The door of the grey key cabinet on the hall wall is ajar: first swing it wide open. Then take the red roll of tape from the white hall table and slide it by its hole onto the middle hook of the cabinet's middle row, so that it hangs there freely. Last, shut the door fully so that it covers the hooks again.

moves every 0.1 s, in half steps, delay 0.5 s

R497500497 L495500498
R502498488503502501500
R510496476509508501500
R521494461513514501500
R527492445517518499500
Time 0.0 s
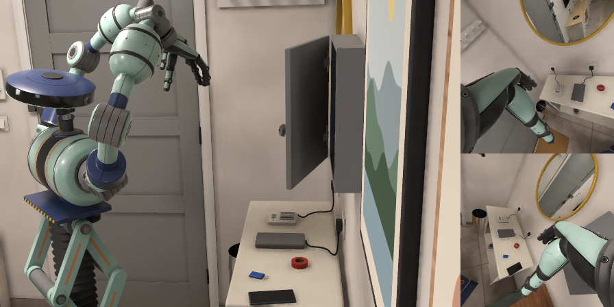C517 R464574657500600500579500562096t515488623i521606624m504606625r487607622e419586590 L451574755500600500422500438096t515512623i521394624m504394625r487393622e362566766

R533490434522522500500
R538488430524524501500
R539488427525524498500
R539490427525526498500 L497500499
R541490427525526498500
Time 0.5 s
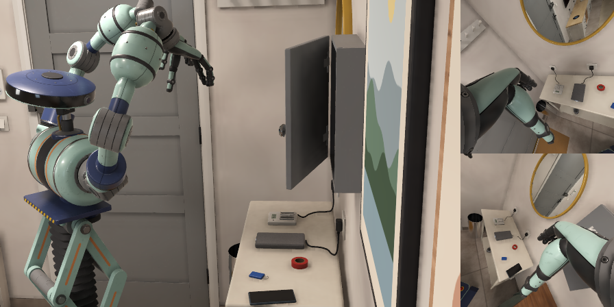C517 R469573650500600509584495554096t515488623i521606624m504606625r487607622e420590586 L451574755500600500422500438096t515512623i521394624m504394625r487393622e362566766

R542490429524524496500
R542490429524524496500
R542488429526526496500
R542490429524526495500
R543490430524526495500
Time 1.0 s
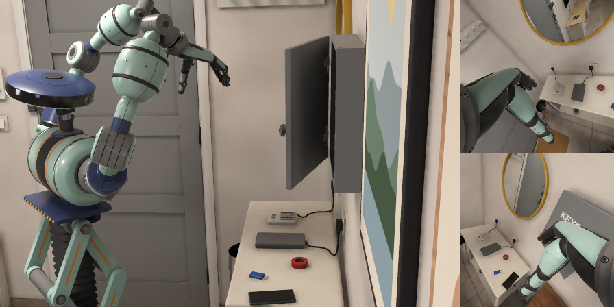C517 R480570632505595532594485531096t515488623i521606624m504606625r487607622e422600580 L451574754500600500422500438096t515512623i521394624m504394625r487393622e362566766

R543490432524526495500
R543490430524526495500
R540492436521524493500
R536492442521522493500
R528492454517520493500
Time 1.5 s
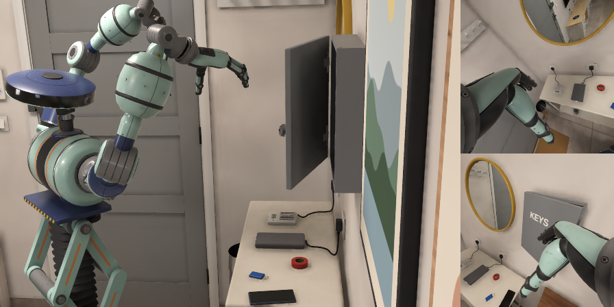C517 R493567614518584551597477503096t515488623i521606624m504606625r487607622e424607577 L451574754500600500422500438096t515512623i521394624m504394625r487393622e362566766

R521494463511516495500e509496505
R515496472507510497500e507492506
R508496484506506498500
R502498490504504498500
hold
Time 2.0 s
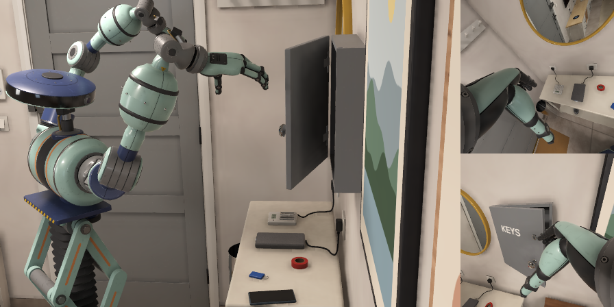C517 R505565598534571561594474478096t515488623i521606624m504606625r487607622e426611576 L451574754500600500422500438096t515512623i521394624m504394625r487393622e362566766

hold
R497498499
hold
hold
hold
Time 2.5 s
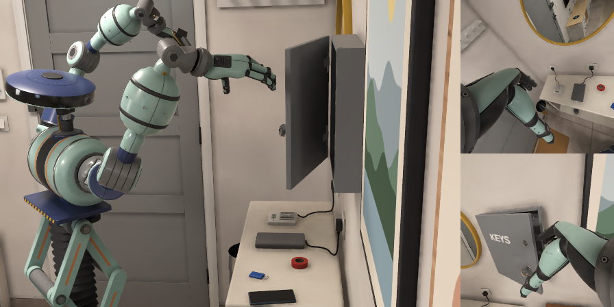C517 R508564594539568562592474471096t515488623i521606624m504606625r487607622e425611576 L451574754500600500422500438096t515512623i521394624m504394625r487393622e362566766

hold
R494498496
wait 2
R497500497
R497500497
R501500497
R519500494
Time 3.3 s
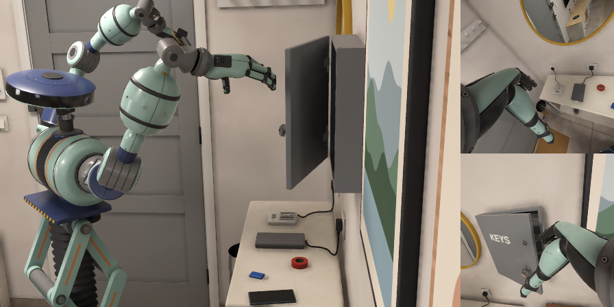C517 R508564594539568562592474471096t515488623i521606624m504606625r487607622e425610576 L451574754500600500422500438096t515512623i521394624m504394625r487393622e362566766

R538502493
R560504499
R571504510500502500500
R560504529
R538500549
R516500560499500498500
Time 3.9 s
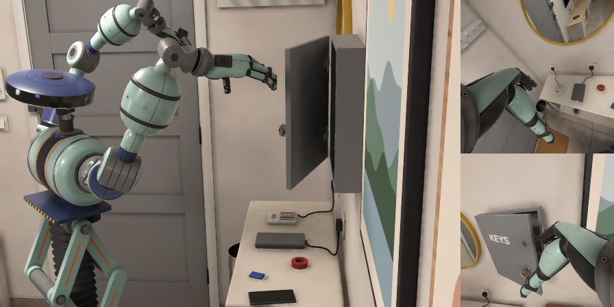C517 R511564593539568562592474471096t515488623i521606624m504606625r487607622e427609578 L451574754500600500422500438096t515512623i521394624m504394625r487393622e362566766

R491500562499498498500
R455500558497494497500
R425500548497494497500
R414500549497494497500
R417502551495494498500e485510489
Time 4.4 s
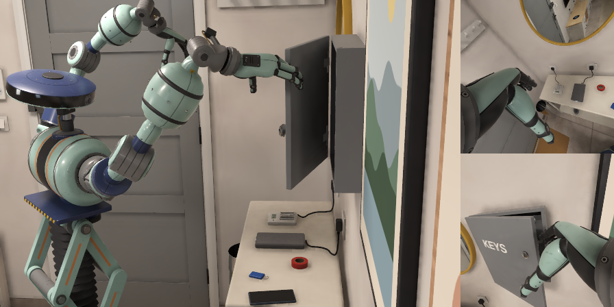C517 R526565601539569561592474471096t515488623i521606624m504606625r487607622e432605582 L451575755500600500422500438096t515512623i521394624m504394625r487393622e362566766

R422502558495494498500e487500495
R427500565497494499500e489492500
R435502572497492499500
R440502575495492498500
R446502579495494498500
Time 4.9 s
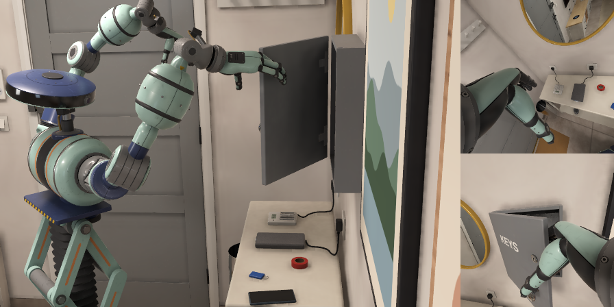C517 R511565616538569561592471476096t515488623i521606624m504606625r487607622e428612577 L451574754500600500422500438096t515512623i521394624m504394625r487393622e362566766

R454502582497494499500
R460500586497492497500
R467502587497492497500
R477502590497492497500
R485500589497494499500
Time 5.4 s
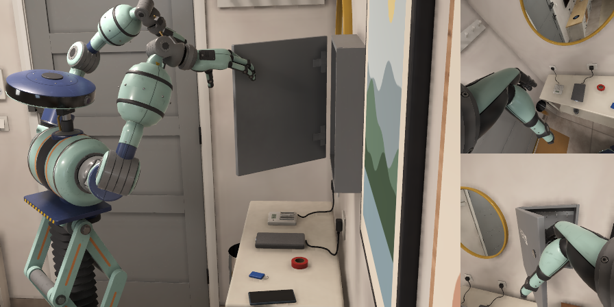C517 R494566636537571560593468482096t515488623i521606624m504606625r487607622e423610576 L451574754500600500422500438096t515512623i521394624m504394625r487393622e363566766

R492500579497494499500
R496500569497494499500
R500500558499494498500
R498500546499496498500
R481500523
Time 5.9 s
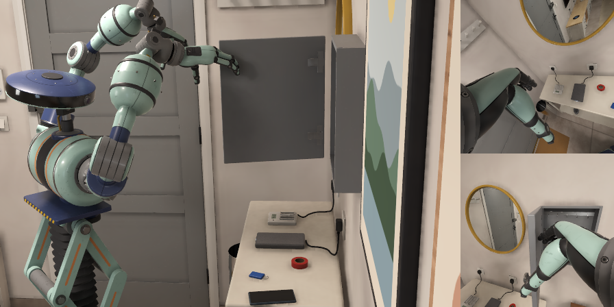C517 R486567660535573559593465488096t515488623i521606624m504606625r487607622e420600580 L451574754500600500422500438096t515512623i521394624m504394625r487393622e362566766

R461498501499498498500
R444498484
R433498480
R437498485
R449498493
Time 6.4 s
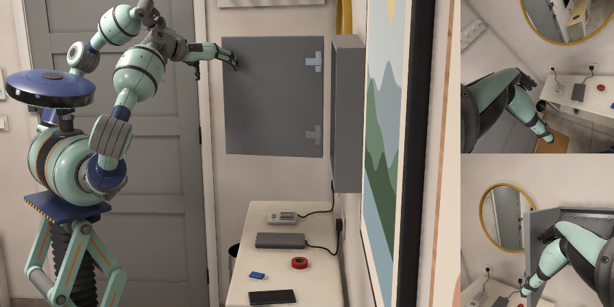C517 R486567677533574559593464493096t515488623i521606624m504606625r487607622e419591586 L451574755500600500422500438096t515512623i521394624m504394625r487393622e362566766

R465498499
R478498500
R488498498
hold
hold
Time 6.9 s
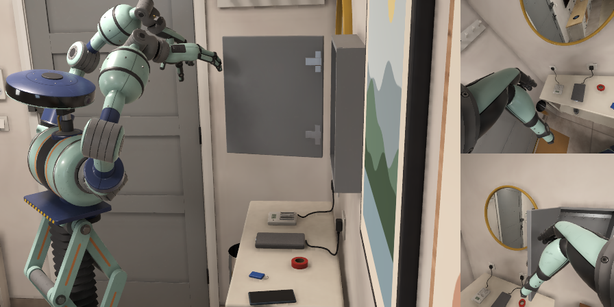C517 R471567675533574559593463494096t515488623i521606624m504606625r487607622e414594582 L450574754500600500422500438096t515512623i521394624m504394625r487393622e362566766

hold
R507514491496500500500t500502501i500498501m500498500r500498500
R517534484489500500500t500505501i500495501m500495500r500495500
R529552477484502502500t500504501
R540568471479502502500t500504501i500495501m500495500r500495500
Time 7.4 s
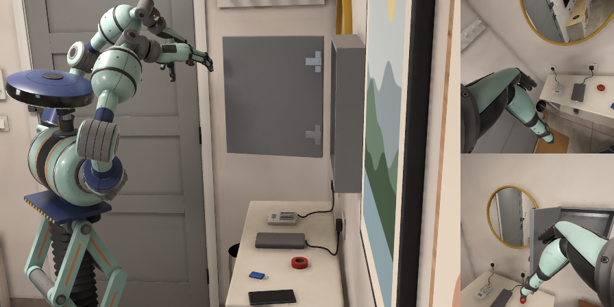C517 R468567675533574559593463494096t515488623i521606624m504606625r487607622e412594582 L451574755500600500422500438096t515512623i521394624m504394625r487393622e363566766

R545578466477502501500t500504500i500496500m500495500r500495500
R546584464475502502500t500509502i500495501m500498500e536520498
R546586466473502503500t500501500i500500499m500499500r500499500
R547588468471502503500t500503500i500499500m500499500r500499500
R549590467473502503500t500511501i500494501m500495500
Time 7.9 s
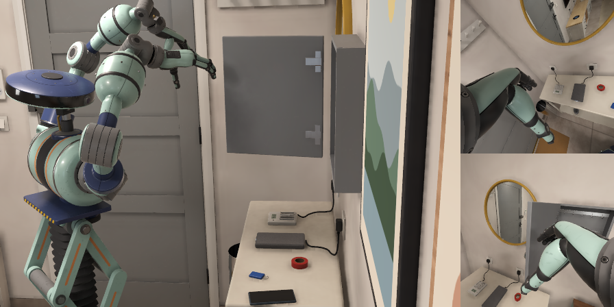C517 R473576671533579551593464496094t515492624i521601625m504602625r488602622e417599580 L451574755500600500422500438096t515512623i521394624m504394625r487393622e362566766

R549590467473502503500t500498499i500499500m500499500
R548590469473502503500t500496499i500501500
R549592471472502501500i500504499e527506508
R547592472474500500500e525504509
R546592475475500502500r500501500e531498513
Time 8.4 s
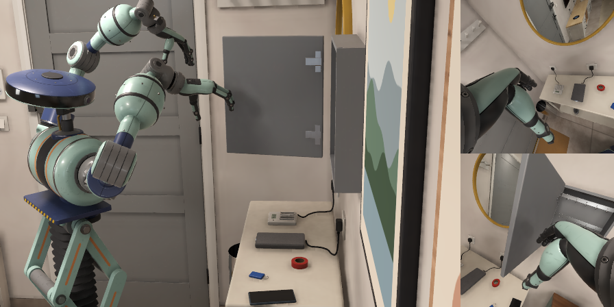C517 R486600662531590530594466504084t515498625i521597625m504598625r488598622e425610576 L451574754500600500422500438096t515512623i521394624m504394625r487393622e362566766

R547592478475500502500
R549596482475500502500
R550596486475500502500
R550596490476498504500
R549596493477498503500
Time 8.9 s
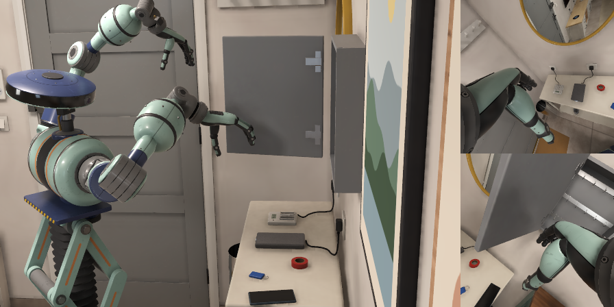C517 R500625655530595508595470512085t515497624i521597625m504597625r488597622e427615575 L451574755500600500422500438096t515512623i521394624m504394625r487393622e362566766

R549596497479498502500
R548596502481498501500
R547596509482498503500
R546594518484496502500
R545594525486496504500
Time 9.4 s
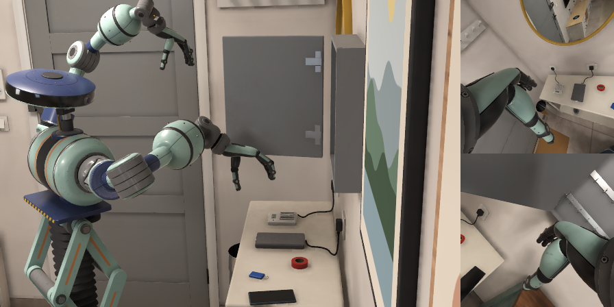C517 R514651651526595485595476518086t515496624i521597625m504597625r488598622e436615578 L451574755500600500422500438096t515512623i521394624m504394625r487393622e362566766

R542592534489498505500
R540588544492498506500
R535584559496496506500
R529572570500496506500
R524562583505496507500
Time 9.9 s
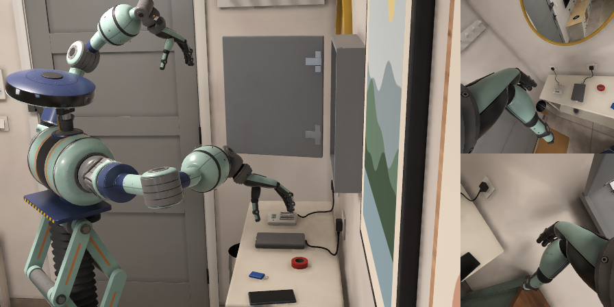C517 R528677653524592470596483524086t515496624i521597625m504597625r488598622e455634586 L451574754500600500422500438096t515512623i521394624m504394625r487393622e362566766

R518552590508498508500
R513540594512500508500
R508532598516500508500
R502522603518500508500
R498516605521500509500e521532604
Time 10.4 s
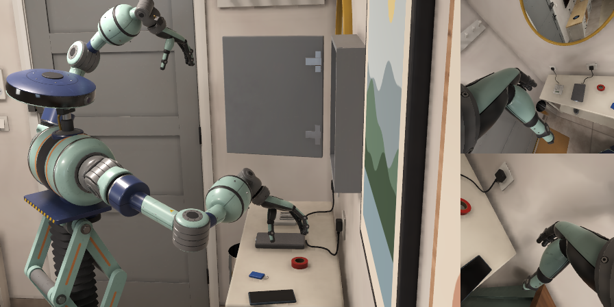C517 R538700669517593466596492527086t515496624i521597625m504597625r488598622e467668605 L451574754500600500422500438096t515512623i521394624m504394625r487393622e362566766

R495508604523502508500e518522601
R493504603525504507500
R492508601525504507500
R499518591523504508500
R514540561516502507500
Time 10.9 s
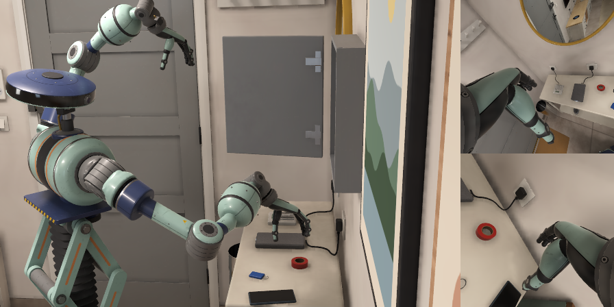C517 R541710696509597478597497526086t515496624i521597625m504597625r488598622e473681629 L451574754500600500422500438096t515512623i521394624m504394625r487393622e362566766

R526558526508500503500
R527558502
R523546493
R514530492
R507518495
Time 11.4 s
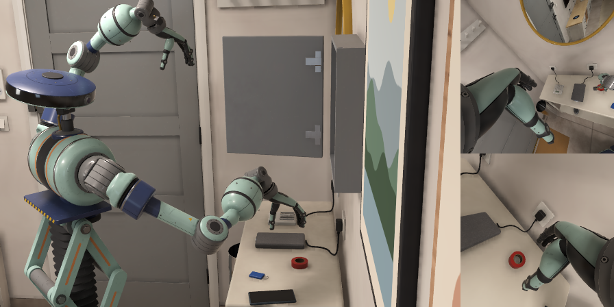C517 R541715724501600499597500522086t515496624i521597625m504597625r488598622e474686648 L451574755500600500422500438096t515512623i521394624m504394625r487393622e362566766

hold
R498500496
R498498496
hold
R498500496t500502500i500498500m500498500r500498500
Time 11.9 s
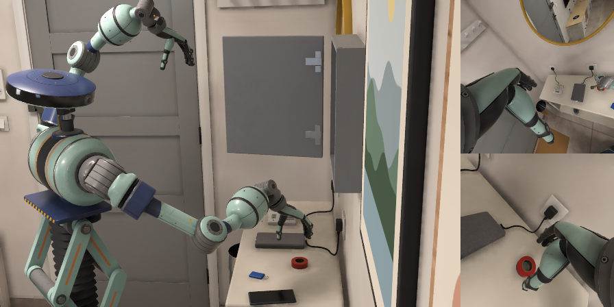C517 R547727726499600500597501523086t515496624i521597625m504597625r488598622e472688651 L451574754500600500422500438096t515512623i521394624m504394625r487393622e362566766

R504514494502502499500t500506500i500494500m500495500r500495500
R511530489
R518550486t500505500i500495500m500495500r500495500
R520562485t500505500m500498500
R512558488t500512501i500493501m500496500
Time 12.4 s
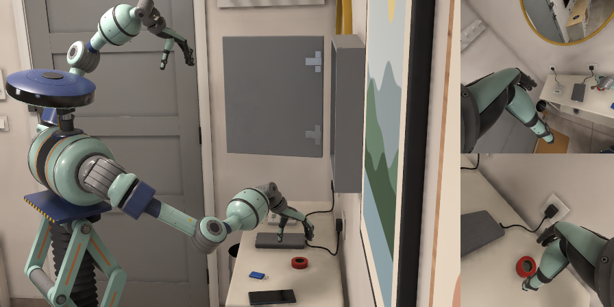C517 R548728725500600500597500523086t515496624i521597625m504597625r488598622e472688651 L451574754500600500422500438096t515512623i521394624m504394625r487393622e362566766

R503548492t499500500i500499500m500499500r500499500
R498542496t500497500i500501500
R497538497
R497528497
R497518497
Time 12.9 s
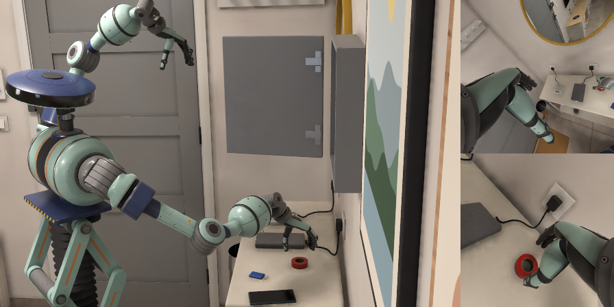C517 R552740723500600501598500522071t515505624i521590625m504591625r488592622e471691653 L451574754500600500422500438096t515512623i521394624m504394625r487393622e362566766

hold
R495500498
hold
hold
Rt500503500i500497500m500496500r500497500
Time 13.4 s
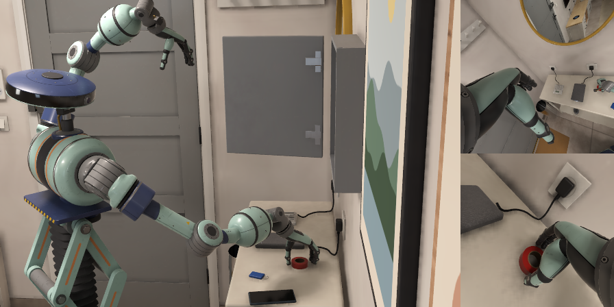C517 R553751722500600501598500522071t515504625i521590625m504590625r488591622e469693656 L451574754500600500422500438096t515512623i521394624m504394625r487393622e362566766

Rt500506500i500493500m500493500r500493500
Rt500509500i500490500m500489500r500490500
Rt500511500i500489500m500488500r500489500
Rt500506500i500497500m500498500r500495500
Rt501517498i500492499m500498499r500497500
Rt502529495i500485498m500496499
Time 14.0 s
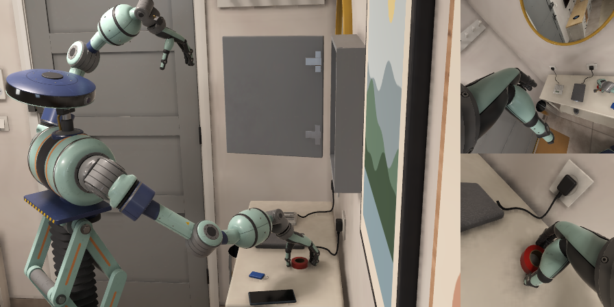C517 R553751723500600501598500522069t515505625i521588625m504589625r488589622e469693656 L451574754500600500422500438096t515512623i521394624m504394625r487393622e362566766

Rt502531494i500483498m500493499
Rt502531492i499479496m500489498r500499500
Ri499477496m500488498r500496500
hold
hold
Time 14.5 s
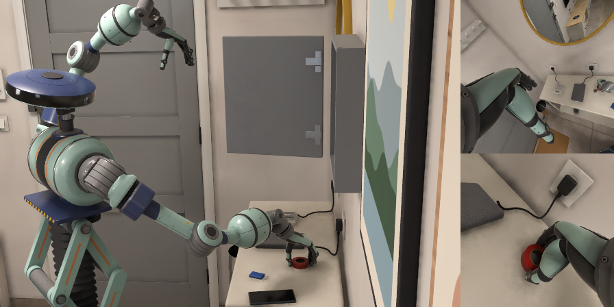C517 R553751723500600501598500522053t515513624i521581625m504581625r488579622e469693656 L451574754500600500422500438096t515512623i521394624m504394625r487393622e362566766

Rt502529493i499478496m501490498r500498500
R490488498t502527494i499480496
R480472499t502526495i499481497m501491499e508490510
R470450500t502525495i499482497
R460432502t502524496i499483498m500492499
